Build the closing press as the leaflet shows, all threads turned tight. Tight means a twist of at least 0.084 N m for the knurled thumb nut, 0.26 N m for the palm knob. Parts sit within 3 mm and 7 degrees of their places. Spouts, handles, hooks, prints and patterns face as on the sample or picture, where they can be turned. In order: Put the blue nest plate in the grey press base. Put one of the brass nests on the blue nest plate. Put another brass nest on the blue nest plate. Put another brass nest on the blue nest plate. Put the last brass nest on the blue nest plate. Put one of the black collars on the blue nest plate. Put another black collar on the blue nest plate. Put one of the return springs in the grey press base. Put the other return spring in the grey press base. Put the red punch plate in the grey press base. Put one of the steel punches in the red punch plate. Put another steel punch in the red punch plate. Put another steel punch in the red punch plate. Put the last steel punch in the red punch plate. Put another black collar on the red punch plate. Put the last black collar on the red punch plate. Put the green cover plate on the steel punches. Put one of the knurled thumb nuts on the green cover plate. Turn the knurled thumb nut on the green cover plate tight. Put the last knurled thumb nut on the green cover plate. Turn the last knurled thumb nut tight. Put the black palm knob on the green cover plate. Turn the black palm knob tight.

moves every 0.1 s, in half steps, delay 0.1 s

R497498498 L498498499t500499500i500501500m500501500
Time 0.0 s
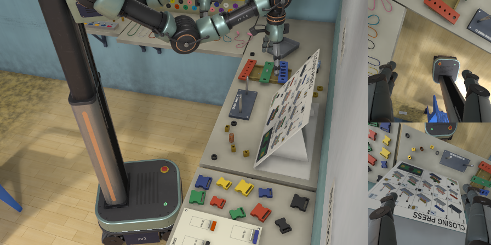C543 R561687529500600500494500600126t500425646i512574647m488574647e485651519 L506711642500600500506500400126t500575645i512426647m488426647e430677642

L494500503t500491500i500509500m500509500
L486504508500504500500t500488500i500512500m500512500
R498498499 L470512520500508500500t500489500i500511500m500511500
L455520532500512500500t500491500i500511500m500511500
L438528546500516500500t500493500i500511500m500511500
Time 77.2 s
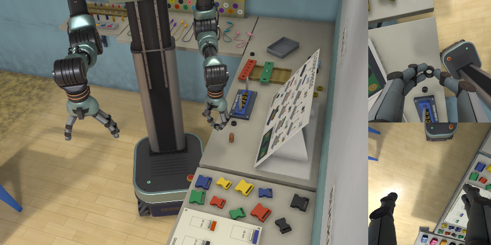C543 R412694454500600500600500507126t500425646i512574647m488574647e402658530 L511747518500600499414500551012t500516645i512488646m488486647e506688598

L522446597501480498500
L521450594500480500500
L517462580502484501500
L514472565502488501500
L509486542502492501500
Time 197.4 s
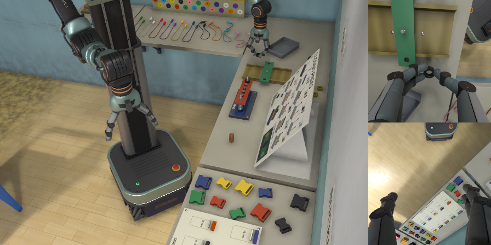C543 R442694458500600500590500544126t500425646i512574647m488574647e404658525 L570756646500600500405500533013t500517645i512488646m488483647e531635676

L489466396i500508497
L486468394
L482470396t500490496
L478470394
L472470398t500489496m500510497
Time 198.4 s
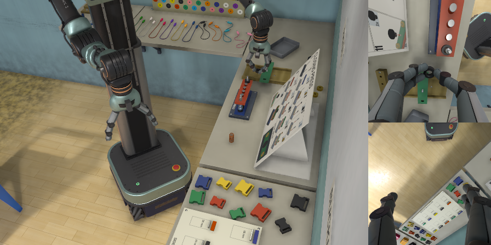C543 R442694459500600500590500544126t500425646i512574647m488574647e404658525 L561741592500600500405500533013t500516645i512489647m488484647e525660660

L446474404
L445478410
L443480418
L441482424
L449486440
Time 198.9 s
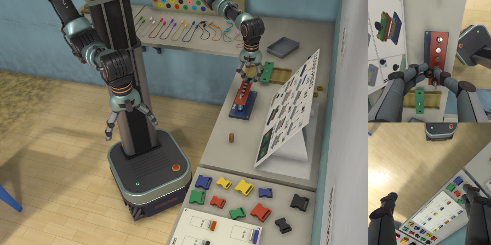C543 R442694459500600500590500544126t500425646i512574647m488574647e404658525 L547736567500600500405500532013t500516645i512489646m488484647e513676640

L459492454
L473498471
L481502485
hold
hold
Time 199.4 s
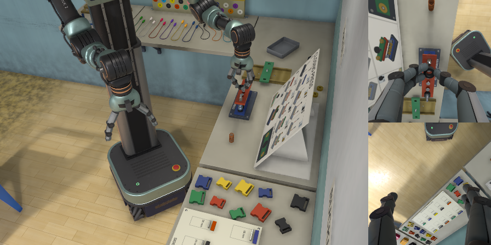C543 R442694458500600500590500544126t500425646i512574647m488574647e404658525 L538734556500600500405500532013t500516645i512489646m488484647e504682628

L499498502
hold
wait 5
L498506499
L499516497
L499524497
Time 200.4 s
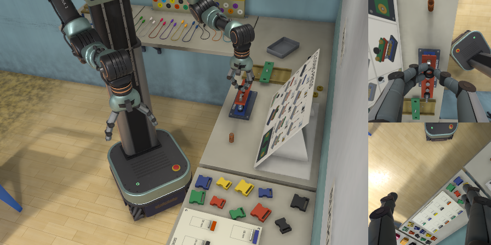C543 R442694459500600500590500544126t500425646i512574647m488574647e404658525 L538735556500600500405500532013t500516645i512489646m488484647e503682628

L500526500501500498500
L499528502
L497528501
L497534501
L499538502
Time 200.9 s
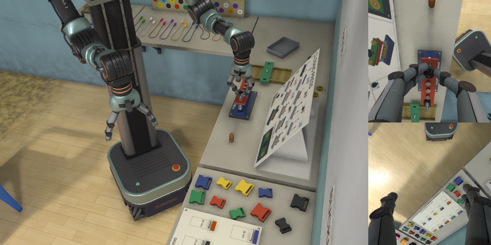C543 R442694458500600500590500544126t500425646i512574647m488574647e404658525 L538742555500600500405500532013t500516645i512489646m488484647e501683626

L499530502
L497520501
L497510501
hold
hold
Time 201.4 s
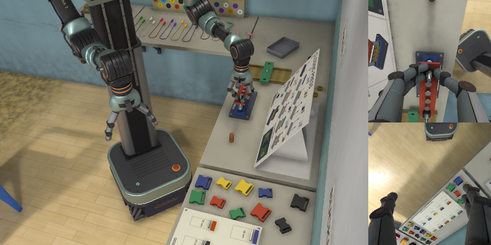C543 R442694459500600500590500544126t500425646i512574647m488574647e404658525 L538750555500600500405500532013t500516645i512489646m488484646e500683625

Lt500494498i500504499m500506498
L499496502t500501500i500501500m500501500
Lt500502500i500498500m500498500
L497496501t500502500i500497500m500497500
L497486501t500503500i500496500m500496500
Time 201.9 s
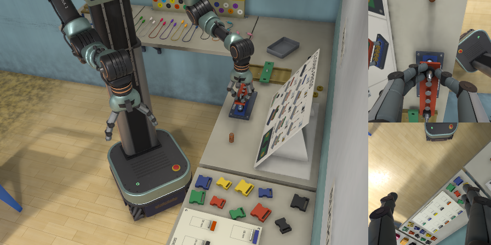C543 R442694459500600500590500544126t500425646i512574647m488574647e404658525 L538749555501600500405500533016t500519646i512488647m488483647e500683625

L499472506t500507500i500488500m500492500
L503464531t500515500i500481500m500485500
L508466559t500519500i500477500m500481500
L520482589
L526500601t500508500
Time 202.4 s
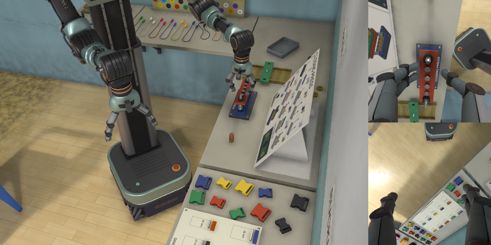C543 R442694458500600500590500544126t500425646i512574647m488574647e404658525 L540743563501600500405501533050t500535646i512468647m488467647e503682633

L536512609
L539516604m500499500
L544520602
L547522597
L553524594
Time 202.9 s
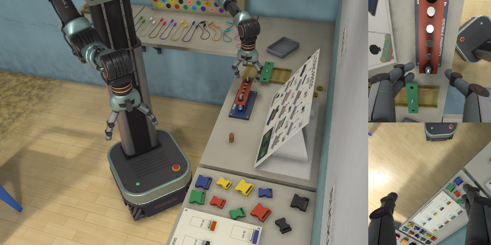C543 R442694459500600500590500544126t500425646i512574647m488574647e404658525 L550747590500600500405500533061t500539646i512462647m488461647e516668658

L558524594
L561526589
L563528588
L564528579
L561526568
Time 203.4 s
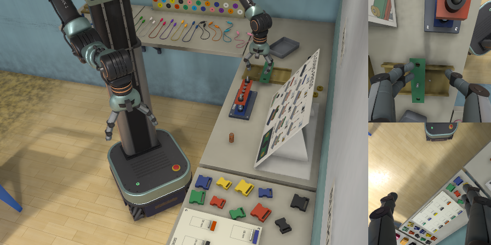C543 R442694459500600500590500544126t500425646i512574647m488574647e404658525 L566755613500600500405500532061t500539646i512462647m488461647e525654667

L554524555
L543520542
L528516524
L515512515
hold
